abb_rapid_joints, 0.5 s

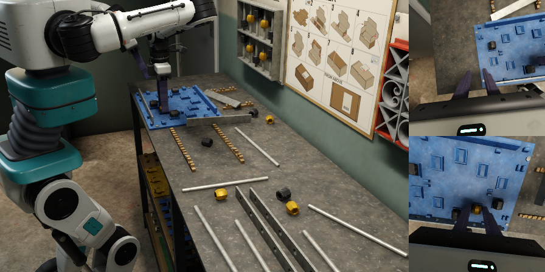R joints 100 19 -114 104 -85 68 107, 403 -53 32, 0 0 -100, -42 -91 0, 36. L joints 99 52 -107 116 -105 62 43, 493 181 83, 34 -15 -93, -42 -91 0, 36. Torso joints 332. Base. Camera -365 -1151 552, 59 68 -43, 75 -67 -2
T_ROB_R: MoveAbsJ [100.1,19.2,-113.7,104.4,-85.5,68.2,107.2], vmax, fine, tool0;
T_ROB_R: g_MoveTo 36.4;
T_ROB_L: MoveAbsJ [98.7,52.0,-106.8,115.8,-104.6,62.2,43.1], vmax, fine, tool0;
T_ROB_L: g_MoveTo 35.6;
Set_torso [332.0];
Set_base [0.0,0.0,0.0];

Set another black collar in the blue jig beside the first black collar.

T_ROB_R: MoveAbsJ [104.9,23.8,-111.1,108.5,-81.4,71.9,108.5], vmax, fine, tool0;
T_ROB_R: g_MoveTo 42.4;
